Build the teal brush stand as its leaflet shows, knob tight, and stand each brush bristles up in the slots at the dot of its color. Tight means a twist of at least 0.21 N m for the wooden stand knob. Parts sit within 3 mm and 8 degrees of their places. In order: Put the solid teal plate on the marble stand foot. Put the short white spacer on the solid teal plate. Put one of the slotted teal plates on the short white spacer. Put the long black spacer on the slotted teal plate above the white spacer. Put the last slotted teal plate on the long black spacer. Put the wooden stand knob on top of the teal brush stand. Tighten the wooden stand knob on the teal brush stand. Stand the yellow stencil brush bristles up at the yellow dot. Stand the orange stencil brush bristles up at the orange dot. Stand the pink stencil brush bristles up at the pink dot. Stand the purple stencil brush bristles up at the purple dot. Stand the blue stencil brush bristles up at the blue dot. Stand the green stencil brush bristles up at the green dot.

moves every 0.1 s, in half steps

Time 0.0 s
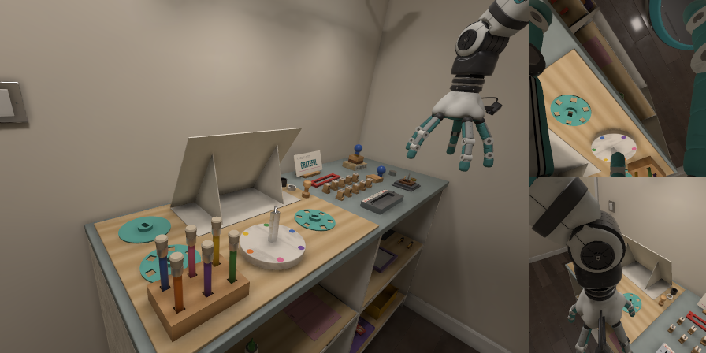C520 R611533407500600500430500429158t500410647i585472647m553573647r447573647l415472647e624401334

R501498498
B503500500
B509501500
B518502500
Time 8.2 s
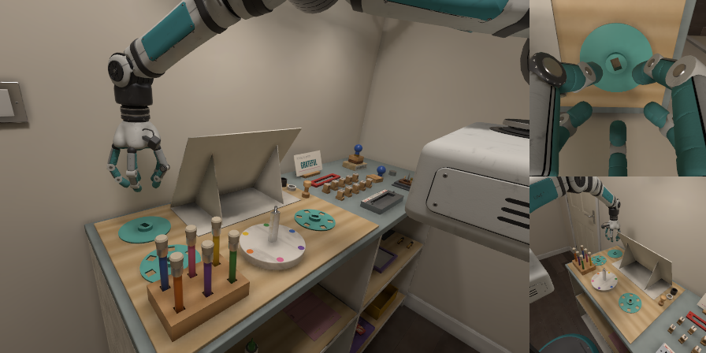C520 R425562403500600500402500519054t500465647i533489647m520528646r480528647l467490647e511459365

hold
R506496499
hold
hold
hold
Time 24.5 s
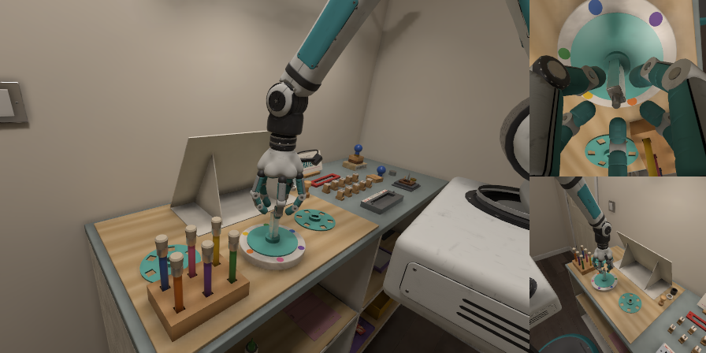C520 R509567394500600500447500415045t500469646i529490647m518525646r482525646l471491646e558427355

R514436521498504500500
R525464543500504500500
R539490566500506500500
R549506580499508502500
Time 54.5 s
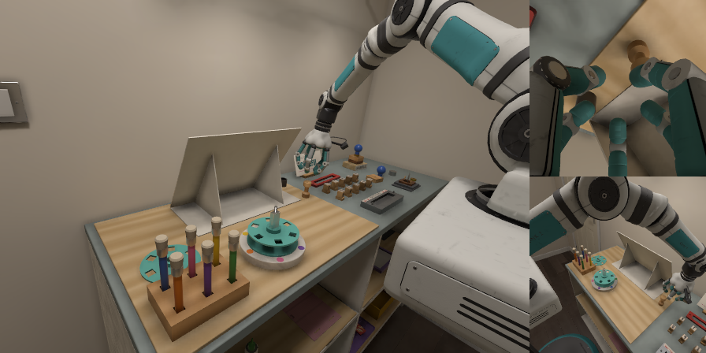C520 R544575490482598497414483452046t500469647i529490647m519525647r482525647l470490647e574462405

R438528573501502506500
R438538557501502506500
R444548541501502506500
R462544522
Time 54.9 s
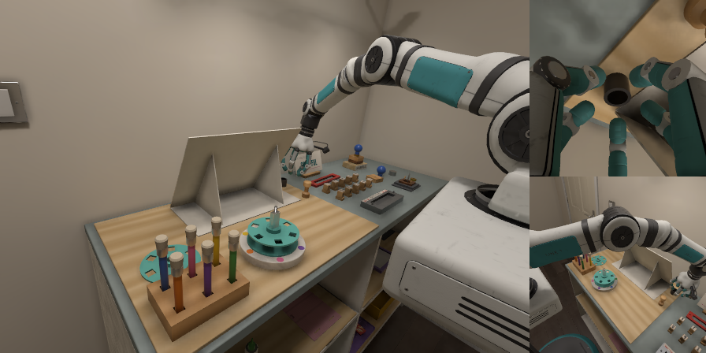C520 R531584504479598497414480454046t500469647i529490647m519525647r482525647l470490647e568485414

R479532507
R490512501
R497502497
R500496498500502502500
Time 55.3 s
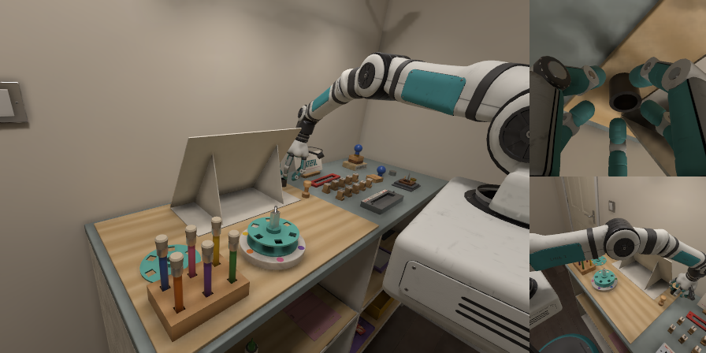C520 R529588505478598497414479454046t500469647i529490647m519525647r482525647l470490647e567491415

hold
hold
hold
hold
R501496496
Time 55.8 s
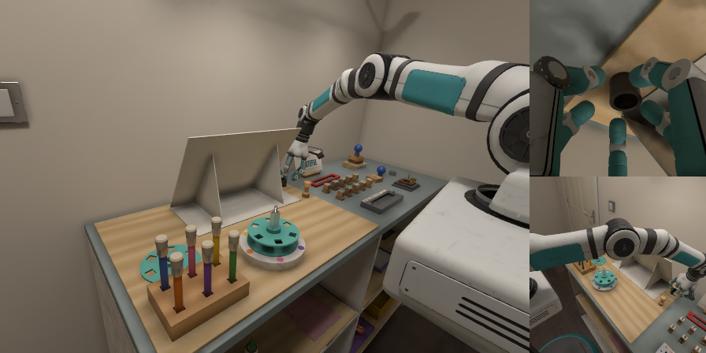C520 R528588505477597497414479454046t500469647i529490647m519525647r482525647l470490647e567491415

R499496494
hold
hold
hold
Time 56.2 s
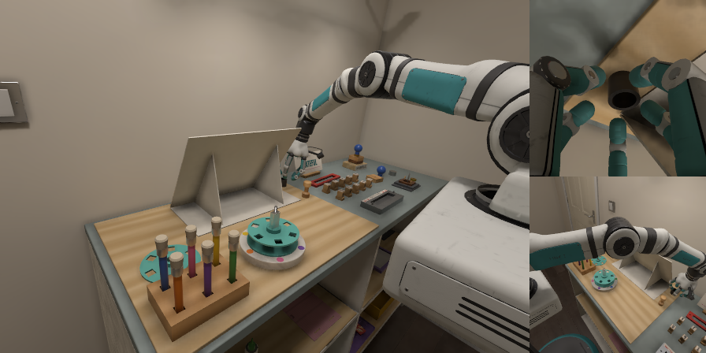C520 R528588505477597497414479454046t500469647i529490647m519525647r482525647l470490647e567490414

R490508494
R479518491
R482524492
R489522497
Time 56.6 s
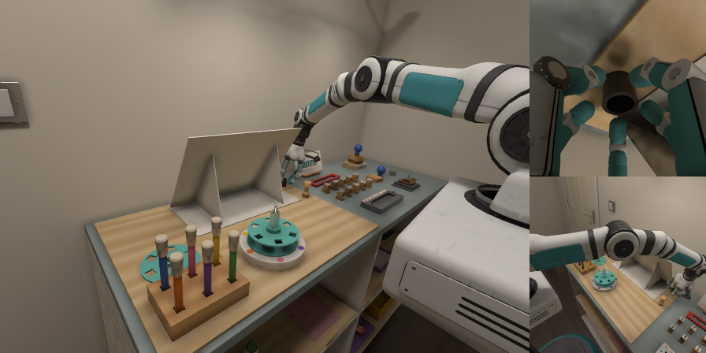C520 R525592504478597497414479454046t500469647i529490647m519525647r482525647l470490647e565493415

R495520497
R497514497
R499506496
hold
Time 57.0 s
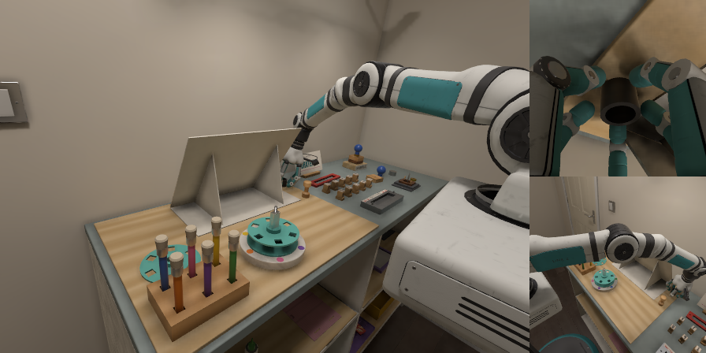C520 R524595504477597497414479454046t500469647i529490647m519525647r482525647l470490647e565496415

R500498498500498500500
hold
hold
Rt500502500i498501500m498498500r502498500l503501500
Rt500505500i495502500m496496500r504495500l506502500
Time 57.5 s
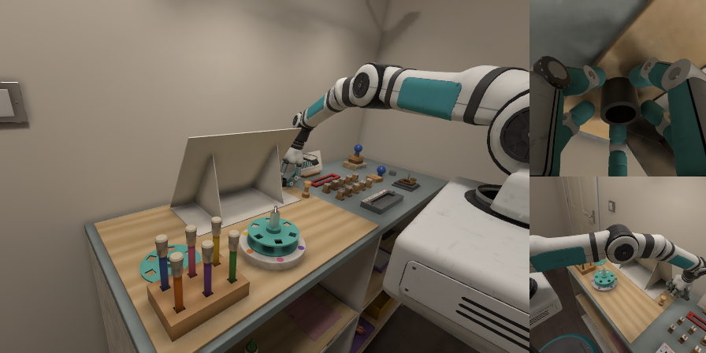C520 R524595504478597497414479454045t500469647i529491647m518524647r482525647l470490647e565496415

Rt500505500i494502500m496495500
Rt500505500i494502500m496495500r504495500l506502500
Rt500505499i494502499m496495499r504495499l506502499
Rt500505500i499500499m496495499r504494499l506502499
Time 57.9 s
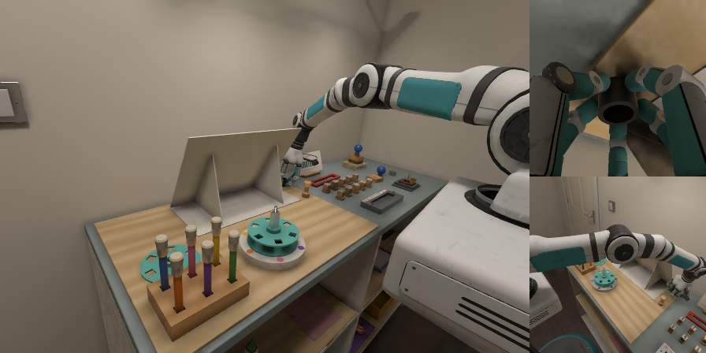C520 R524595504478597497414479454033t500475647i523492647m514520647r486520648l476492648e565496415

Rt500503498i494502497m497495497r503495497l506502497
Rt500508496i486505493m492489493r508488493l513504493
Rt500514492i479507489m487483488r512482488l520507488
Rt500515492i478508488m487482488r513482488l521508488
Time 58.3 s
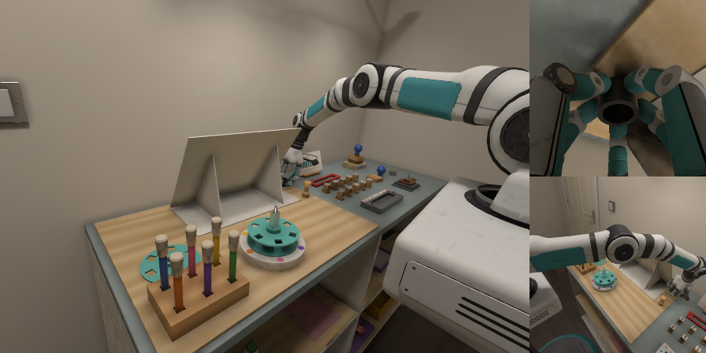C520 R524595504478597497414479454030t500476646i522492647m513518646r487519647l478492647e565496415

hold
hold
R510484499
R519466501
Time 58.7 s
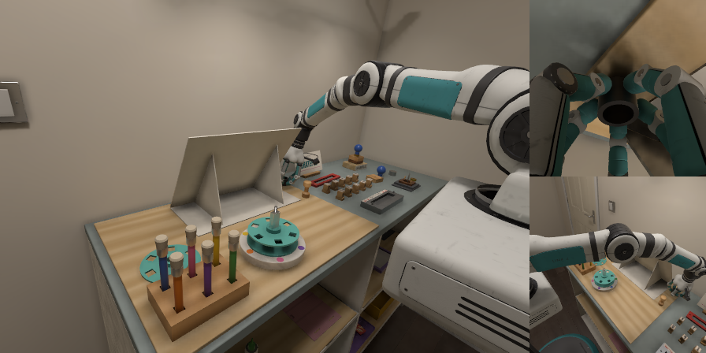C520 R525593504478597497414479454030t500477646i522492646m513518646r487519646l478492646e565495415

R528444503
R535430501
R537428491
R537434474
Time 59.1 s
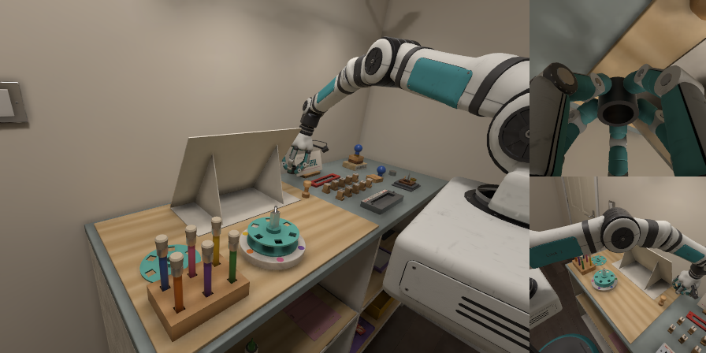C520 R532579504477597497414479454030t500477646i522492646m513518646r487519646l478492646e569483413

R546446451500500498500
R558458434
R559468421
R552476413500500498500
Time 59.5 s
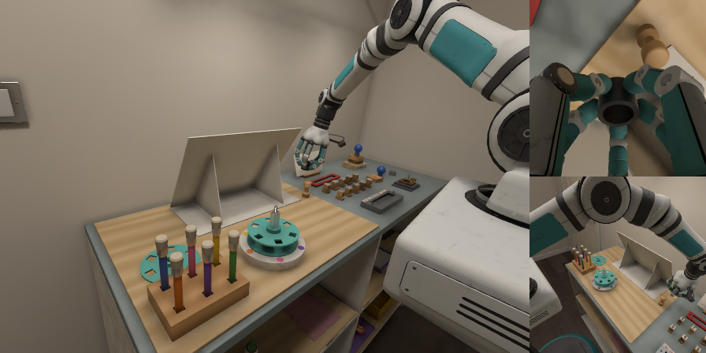C520 R545571489478598498414479454030t500477646i522492646m513518646r487519646l478492646e575461405

R533478403
R513480398500500498500
R492482395
R476482397
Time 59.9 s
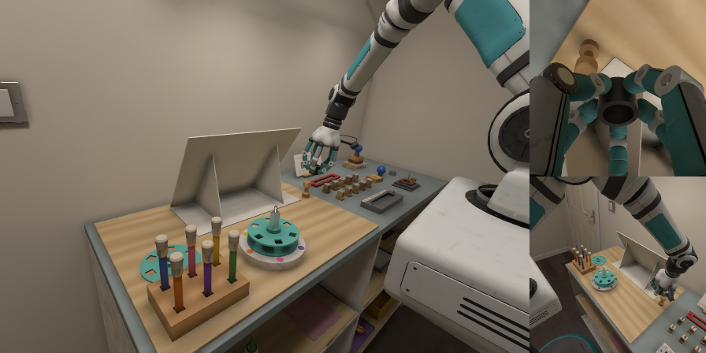C520 R546567467479598498413480454030t500477646i522492646m513518646r487519646l478492646e577444392

R464484400
R457486402500500498500
R453488405
R451488405498498499500
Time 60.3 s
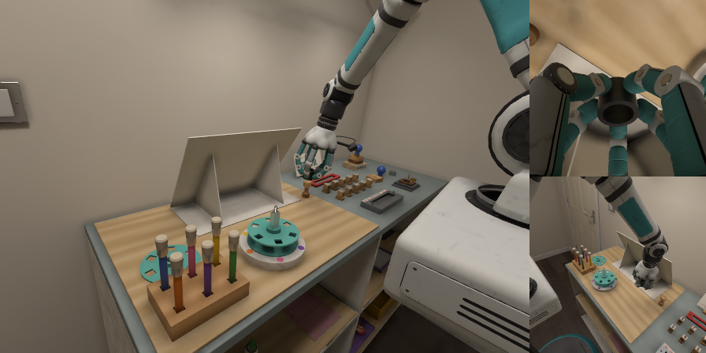C520 R536564445480598499413482454030t500477646i522492646m513518646r487519646l478492646e574433378

R452486407
R452486407
R451488405500500500500
R452488407
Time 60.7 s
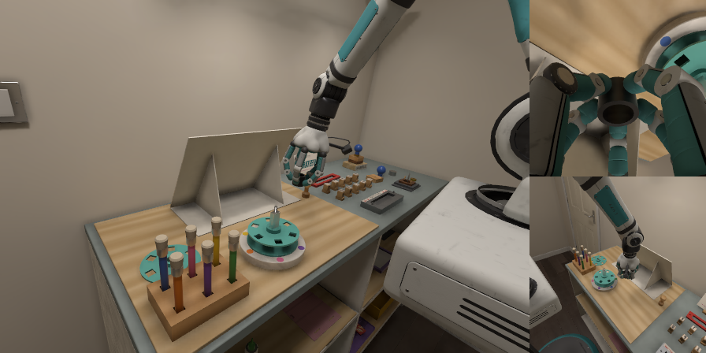C520 R525562424481598499413482454030t500477646i522492646m513518646r487519646l478493646e571427365

R452488407498500499500t500514493i479509488m488482489r511482489
R452488407
R452488409
R456488414500500500500
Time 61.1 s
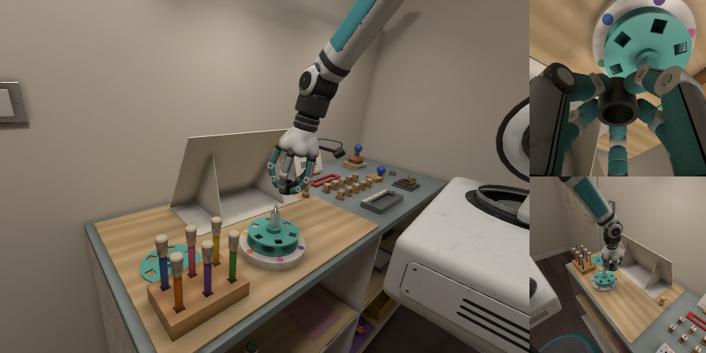C520 R514560404482598498413483454030t500477646i522493646m513518646r487518646l478492647e570423354

R465496428
R475508449
R487518474
R498522492
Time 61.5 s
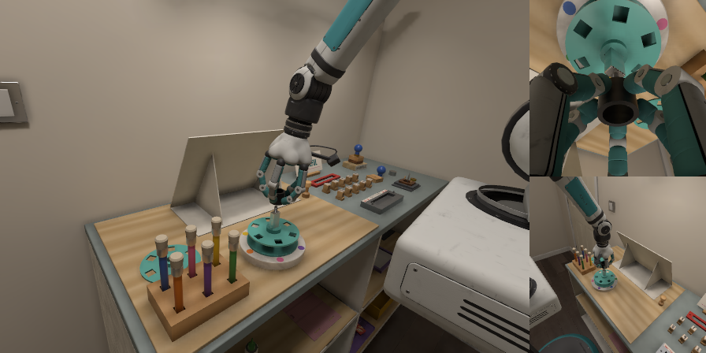C520 R509562394482598498413484454030t500477646i522493646m513518646r487518646l478492647e569422350

R502514500
hold
hold
hold
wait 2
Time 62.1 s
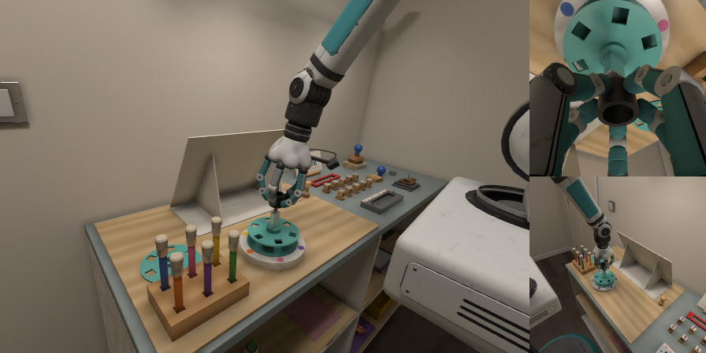C520 R509564394482598498413483454030t500477646i522493646m513518646r487518646l478492647e567423351

R505500503
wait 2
R502498500
hold
R502500500
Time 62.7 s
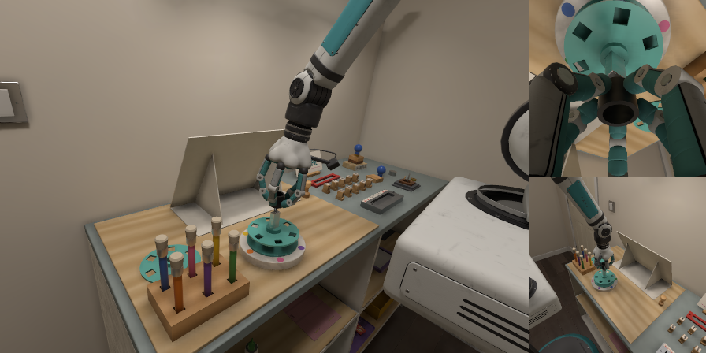C520 R509564394482598498413483454030t500477646i522493646m513518646r487518646l478492647e567423351

R500504500
R500506498
R501506498m489482489r512482489l520509488
R502508500
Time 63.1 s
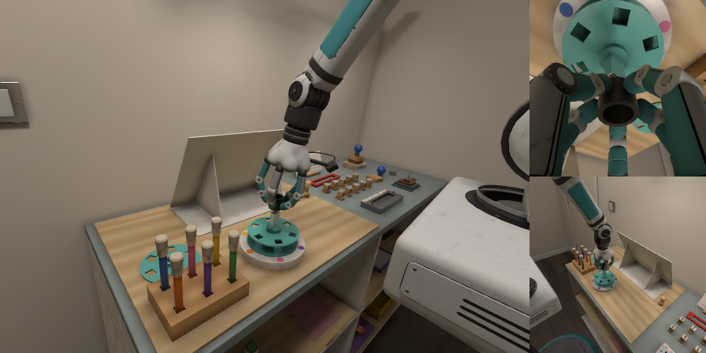C520 R509566394482598498413483454030t500477646i522493646m513518646r487519646l478493646e566424352

R502508500
R502508500
R504508499
R504508499
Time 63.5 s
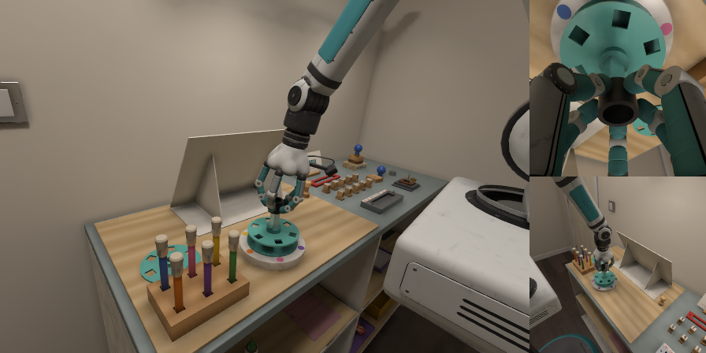C520 R509568394482598498413483454030t500477646i522493646m513518646r487519646l478493646e565424353

R502508501
R502508501
R504508499
R504506499
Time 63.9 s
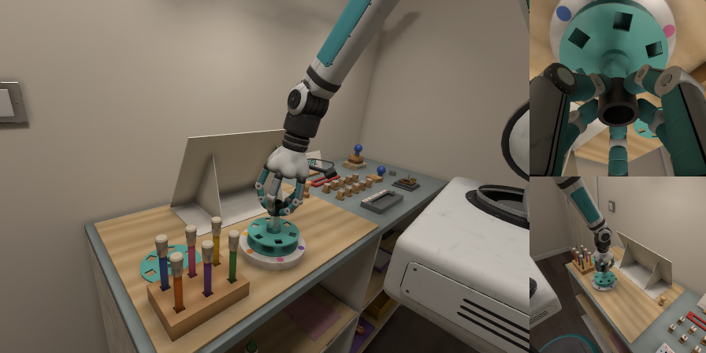C520 R509570394482598498413483454030t500477646i522493646m513518646r487519647l478493646e564425355

hold
R502500500
R502498500500500500500
hold
hold
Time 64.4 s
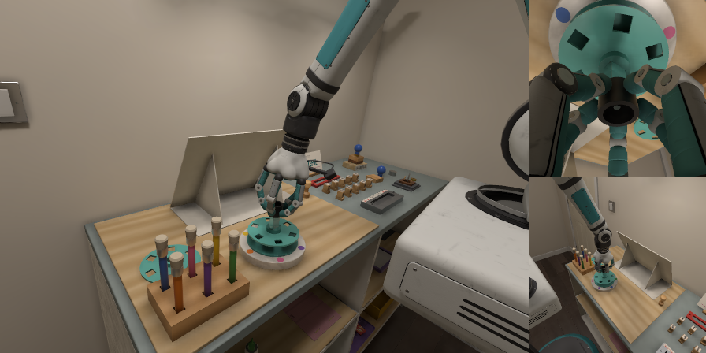C520 R509570394482598498413483454030t500477646i522493646m513518646r487519647l478493646e563425355

R502512500
R502526500
R502532500
R502532500
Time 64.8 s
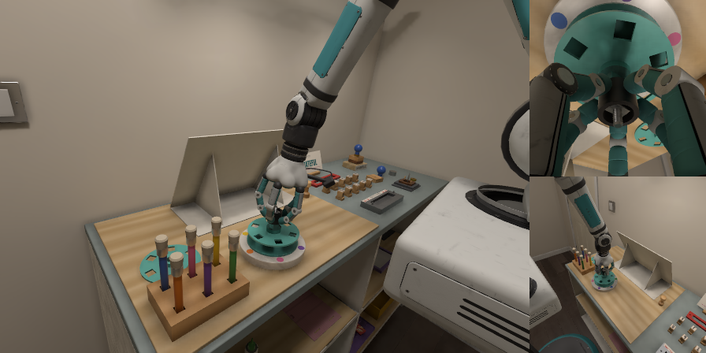C520 R509576394482598498413483454029t500477646i522493646m513518646r487519647l478493646e560427358

R502524500
R502516500m489482488l521507488
hold
hold
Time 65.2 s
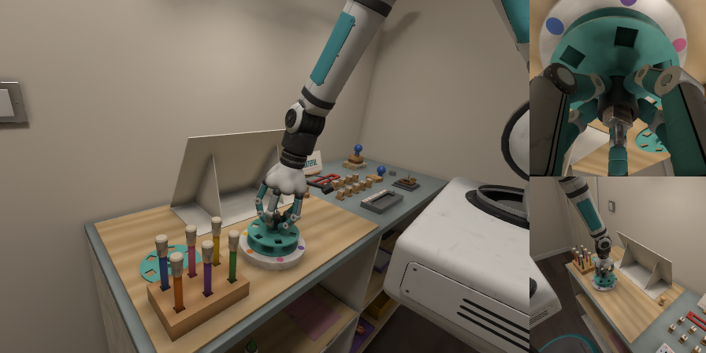C520 R509579394482598498413483454030t500477646i522493646m513518646r487519647l478492647e557429360

hold
Rt500510495i484507491m491486492r509486492l516506492
Rt500504499i494502498m497495498r503495498l505502498
R504500499t500499500i501500500m501500500r500501500l499500500
hold
Rt500499499m500500499r500500499
R502500500i501500500m500500499r500500499l500500499
Rt500497500i503499500m502502500r498502500l498499500
Rt500494500i506498500m504505500r496505500l494498500
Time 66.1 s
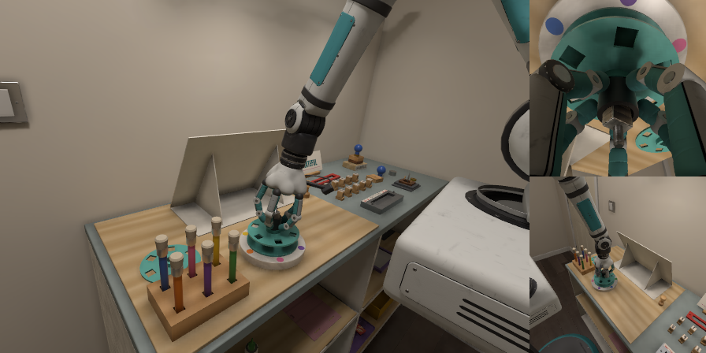C520 R509579394482598498413483454036t500473646i525492647m515521646r485521647l475491647e557429360

hold
Rt500498501i503499500m502503500l497499500
Rr499501500l499500500
hold
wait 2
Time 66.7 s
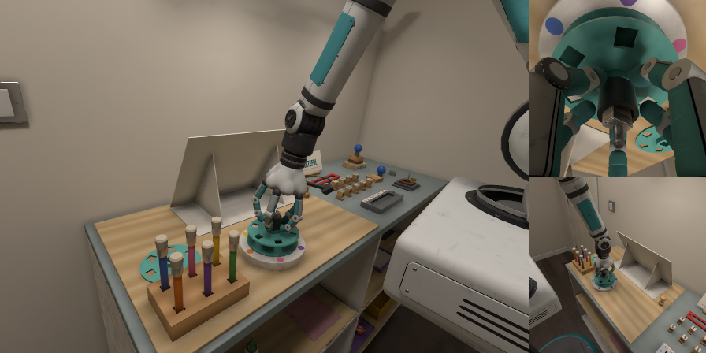C520 R509579394482598498413483454045t500470647i529490647m518524646r482525647l471490647e557429361

R504480499t500497500i503499500m502503500r498502500l497499500
R504458499t500495500i504499500m502504500r497503500l496499500
R502436500l496499500
R498424499m501502500
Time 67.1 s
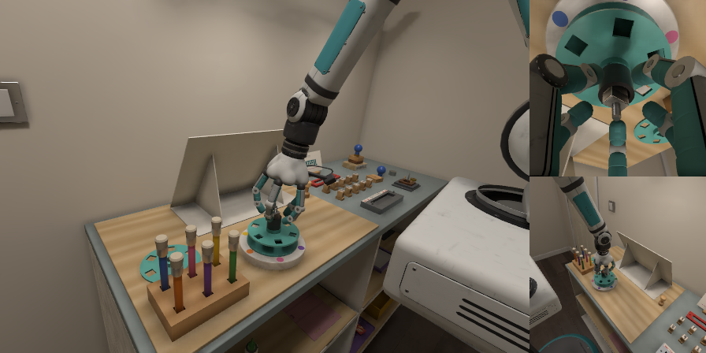C520 R509571394482598498413483454052t500466647i532489647m520527646r480527647l468489647e563426355

R482434494500496498500
R462452487501494496500
R437474479501492496500
R417492472503490495500
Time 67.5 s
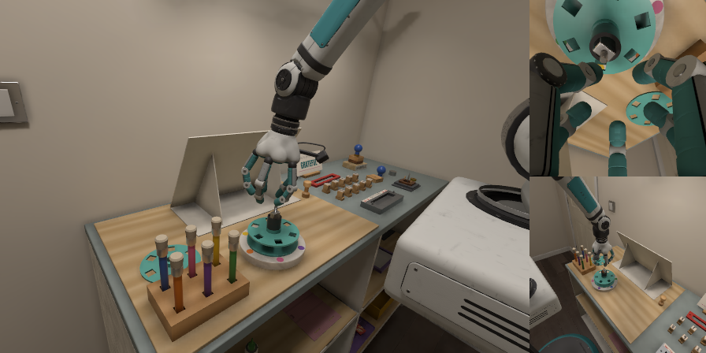C520 R500560391485599498415486450054t500465647i533489647m520528646r479528647l467489647e565424350

R405500468503488495500
R403500467501486496500
R405498466501488496500
R405498466501488496500
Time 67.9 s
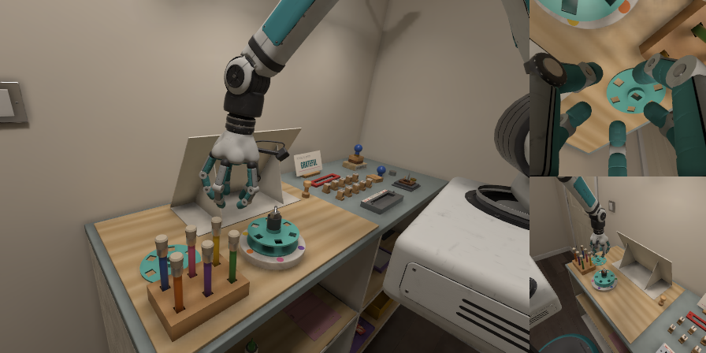C520 R478560384490599499419491442054t500465647i533489647m520528646r479528647l467489647e552429350

R407498468501488496500
R414504470501488496500
R428524475501488496500
R444546481501490496500
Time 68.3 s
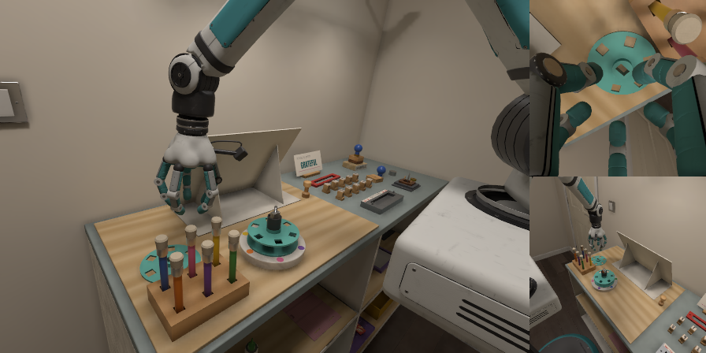C520 R459563377495600499425495435054t500465647i533489647m520528646r479528647l467489647e538437350

R459570486501490496500
R470586489501488498500
R484590494501488498500
R493582498501490496500
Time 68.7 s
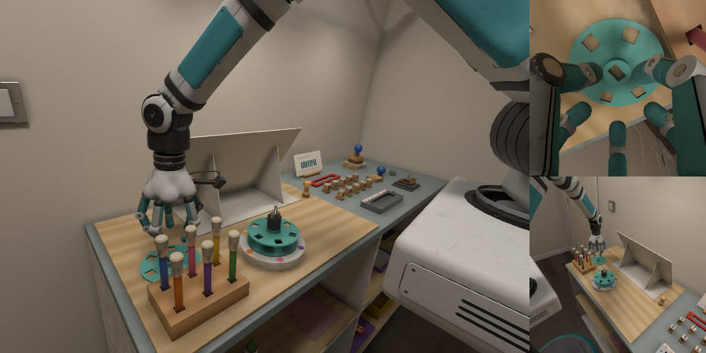C520 R452581375499600500430499428054t500465647i533489647m520528646r479528647l467489647e525450351

R498562499500494498500
R501540498500496500500
R504518499
hold
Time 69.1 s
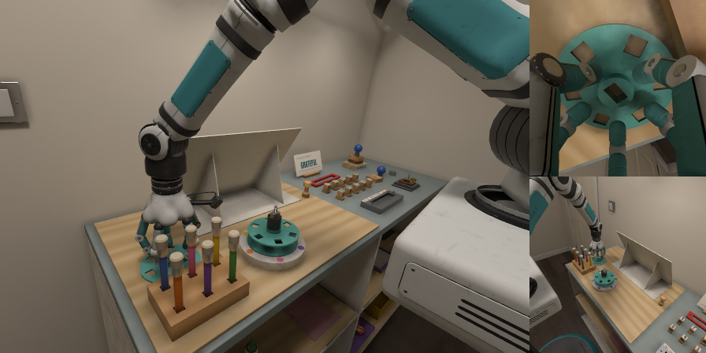C520 R451591374500600500433500426054t500465647i533489647m520528646r479528647l467489647e520456352

hold
R500510502
R499520502
R500522500
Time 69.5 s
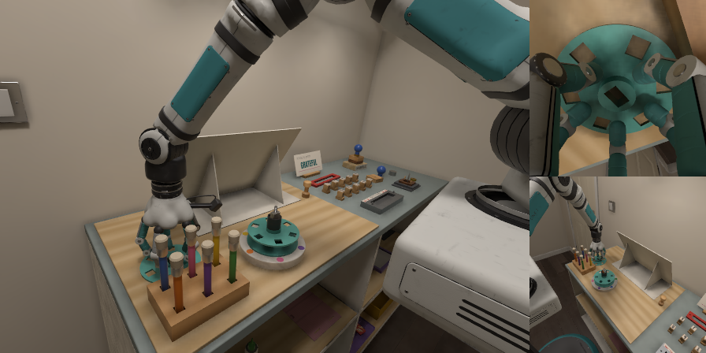C520 R451594375500600500433500426054t500465647i533489647m520528646r479528647l467489647e519458353

R502514500
R502508500
hold
hold
